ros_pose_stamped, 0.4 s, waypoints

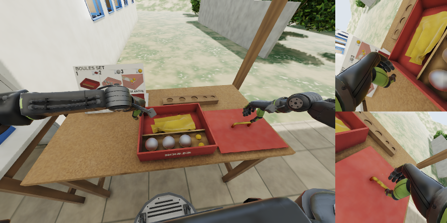R 422 -510 103, 0 -1 -100, 99 11 0, 30, tips 15 25 125, 21 70 125, 4 69 125, -13 70 122, -28 72 109. L 477 71 155, 9 22 -97, -89 45 2, 13, tips 16 -35 122, 21 -62 124, 4 -64 124, -12 -65 122, -27 -67 109. Base. Head -9 46. Camera 101 -15 560, 68 -11 -72, -16 -99 0
right_pose: {position: {x: 0.4220, y: -0.5100, z: 0.1026}, orientation: {x: 0.667, y: 0.745, z: -0.003, w: 0.001}}
right_gripper: {position: 0.0298}
right_thumb: {thumb_x: 0.0148, thumb_y: 0.0246, thumb_z: 0.1247}
right_index: {index_x: 0.0209, index_y: 0.0696, index_z: 0.1251}
right_middle: {middle_x: 0.0038, middle_y: 0.0692, middle_z: 0.1254}
right_ring: {ring_x: -0.0128, ring_y: 0.0703, ring_z: 0.1218}
right_little: {little_x: -0.0277, little_y: 0.0720, little_z: 0.1089}
left_pose: {position: {x: 0.4771, y: 0.0706, z: 0.1550}, orientation: {x: -0.521, y: 0.845, z: 0.071, w: 0.095}}
left_gripper: {position: 0.0128}
left_thumb: {thumb_x: 0.0157, thumb_y: -0.0350, thumb_z: 0.1218}
left_index: {index_x: 0.0208, index_y: -0.0620, index_z: 0.1241}
left_middle: {middle_x: 0.0039, middle_y: -0.0636, middle_z: 0.1242}
left_ring: {ring_x: -0.0122, ring_y: -0.0652, ring_z: 0.1217}
left_little: {little_x: -0.0275, little_y: -0.0673, little_z: 0.1093}
base: {forward: 0.0000, left: 0.0000, turn_left: 0.000}
head: {pan: -0.158, tilt: 0.804}

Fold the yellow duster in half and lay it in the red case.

right_pose: {position: {x: 0.4213, y: -0.5094, z: 0.1025}, orientation: {x: 0.667, y: 0.745, z: 0.001, w: 0.001}}
right_thumb: {thumb_x: 0.0149, thumb_y: 0.0246, thumb_z: 0.1247}
right_middle: {middle_x: 0.0038, middle_y: 0.0693, middle_z: 0.1254}
right_ring: {ring_x: -0.0127, ring_y: 0.0703, ring_z: 0.1217}
right_little: {little_x: -0.0277, little_y: 0.0721, little_z: 0.1089}
left_pose: {position: {x: 0.4928, y: 0.0197, z: 0.0943}, orientation: {x: -0.578, y: 0.801, z: 0.088, w: 0.126}}
left_gripper: {position: 0.0171}
left_thumb: {thumb_x: 0.0147, thumb_y: -0.0287, thumb_z: 0.1239}
left_index: {index_x: 0.0208, index_y: -0.0646, index_z: 0.1251}
left_middle: {middle_x: 0.0039, middle_y: -0.0647, middle_z: 0.1246}
left_ring: {ring_x: -0.0122, ring_y: -0.0651, ring_z: 0.1211}
left_little: {little_x: -0.0274, little_y: -0.0671, little_z: 0.1093}
